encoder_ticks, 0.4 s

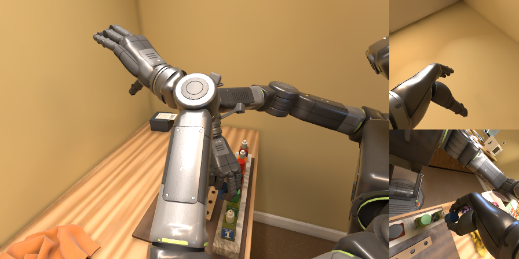R joints 115 -16 -83 55 136 -91 -75, 368 207 201, 1 1 -100, -88 47 0, 22, tips 15 28 124, 24 64 126, 7 65 125, -10 43 56, -22 42 51. L joints 103 59 -55 113 20 -56 61, 603 275 487, 94 0 -34, -34 0 -94, 96, tips 15 12 123, 21 -106 124, 4 -106 125, -13 -107 122, -28 -104 102. Torso joints 173. Camera 199 528 574, 55 -68 -49, -78 -62 -2
3351,1863,1101,2678,3592,1016,1192,22,15,28,124,24,64,126,7,65,125,-10,43,56,-22,42,51,3224,2715,1424,3334,2270,1406,2737,96,15,12,123,21,-106,124,4,-106,125,-13,-107,122,-28,-104,102,173

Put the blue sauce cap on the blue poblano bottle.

3322,1820,1091,2682,3583,987,1111,7,17,47,119,22,54,123,6,57,122,-10,43,56,-22,42,51,3225,2713,1423,3334,2270,1405,2736,96,15,12,123,21,-106,124,4,-106,125,-13,-107,122,-28,-104,102,173
